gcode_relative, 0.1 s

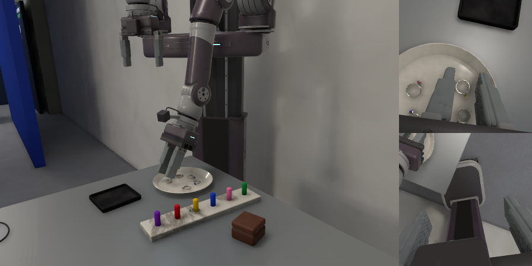R 339 -88 314, 0 0 -100, 0 -100 0, 94. L 459 26 39, 43 -25 -87, -51 -86 0, 28. Camera 1125 357 366, -90 -32 -29, -33 94 -3

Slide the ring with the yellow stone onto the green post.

T2 G91 G1 X0.9 Y-0.3 Z-3.6
